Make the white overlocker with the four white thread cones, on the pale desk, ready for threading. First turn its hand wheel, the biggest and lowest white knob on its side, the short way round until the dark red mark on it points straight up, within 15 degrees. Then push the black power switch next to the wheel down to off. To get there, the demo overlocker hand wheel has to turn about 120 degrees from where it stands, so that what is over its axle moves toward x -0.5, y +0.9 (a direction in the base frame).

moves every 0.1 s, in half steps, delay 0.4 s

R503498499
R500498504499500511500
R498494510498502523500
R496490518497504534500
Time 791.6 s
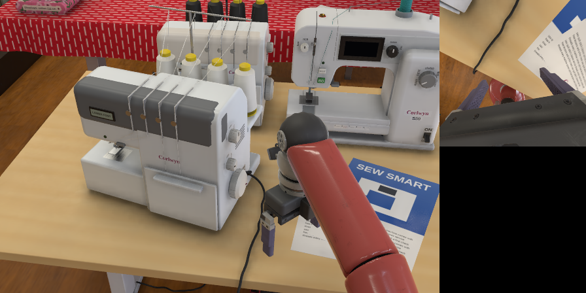C536 R530672408500600500581500559110e555644331

R494488522495504538500
R497486525497504539500
R498484528497502539500
R499482530498502537500
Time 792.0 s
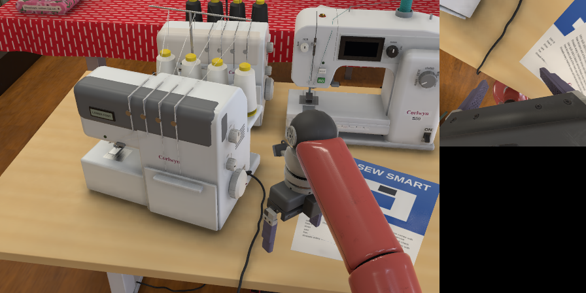C536 R530671409490599499581509558110e555644331

R497482534496502536500
R497480534495504538500
R500480533497504539500
R498478532498504537500
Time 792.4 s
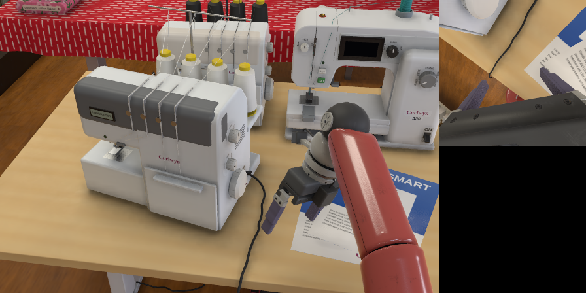C536 R529668415463593497576532556110e557645335

R499478530498504537500
R499480530497502539500
R501480527497502539500
R498482523495504538500
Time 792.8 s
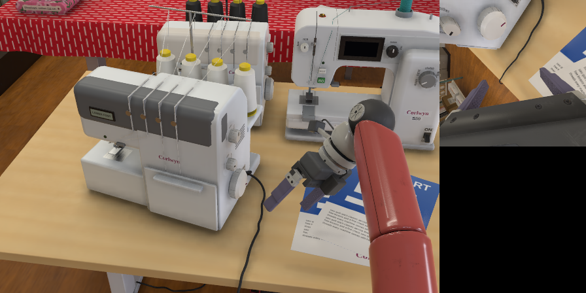C536 R528664423439579496566553553110e559647342

R498482519496504536500
R498488513498502528500
hold
hold
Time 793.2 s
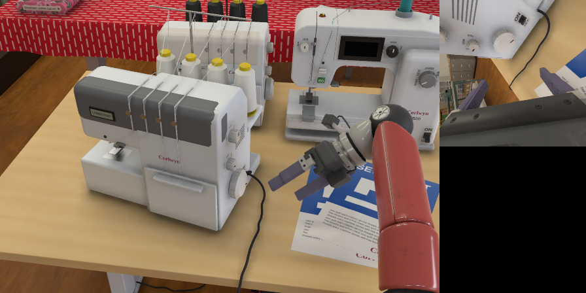C536 R528660429420560496550570551110e562649348

hold
R499498497
hold
R500496496
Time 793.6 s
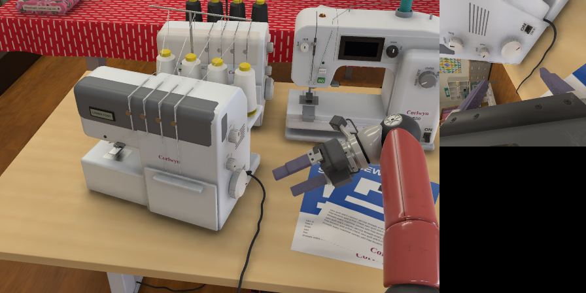C536 R528658431412547496539578549110e564649350

R500496496
hold
hold
R469514510499502515467
R439528522498504528500
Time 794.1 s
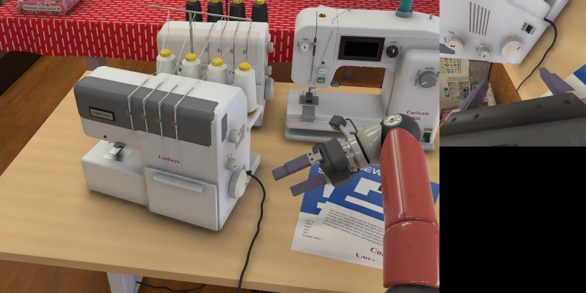C536 R528658431412547496540578549110e564649349

R425536528497504534500
R429532528498504532500
R437522525499502521500
R446510521499502511500
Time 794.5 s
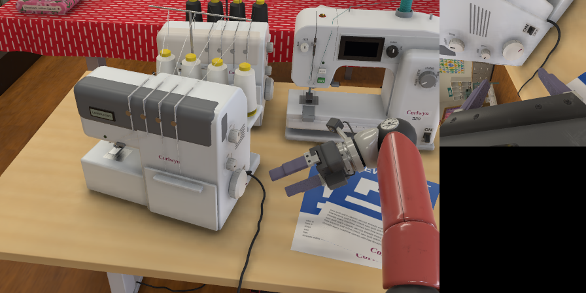C536 R523660432409541497534581548096e564649349

R460502514
R476498509
hold
R498498499
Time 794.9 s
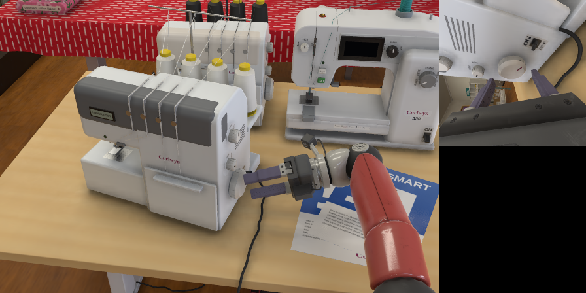C536 R510666438403524498520586546077e562650352

hold
hold
hold
hold
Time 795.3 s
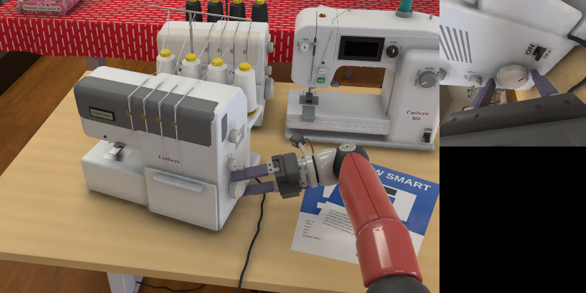C536 R504666440403522499519587546077e561651354

R503498499
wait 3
R501498498500500500460
R501498498500500500460
R501498498500500500460
R501498498500500500490
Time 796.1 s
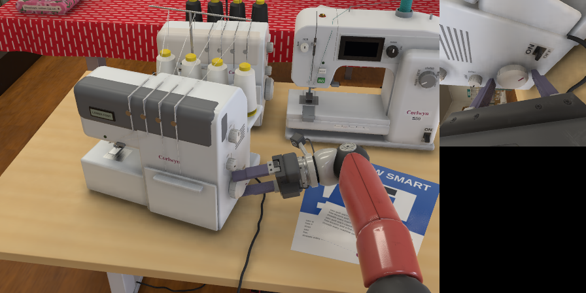C536 R505666440403522499519587546077e561651354

R501498498508500497490
R500498500524500491490
R500500500536500486500
R500500500538500485500
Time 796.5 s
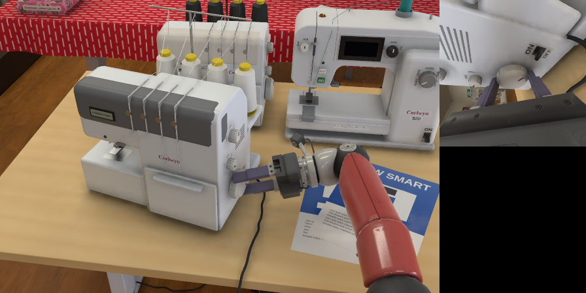C536 R505666440403522499519587546062e561651354

R500500500538500485500
R500500500538500485500
R502500501538500485500
R502500501536500484500
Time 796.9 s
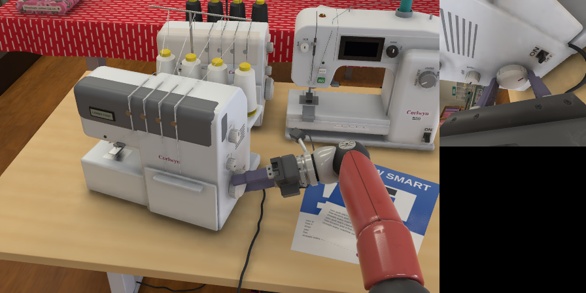C536 R505666441404528502524578558062e560650352

R502500501536500484500
R502500501538502485500
R502500501539502483500
R502500501538502485500
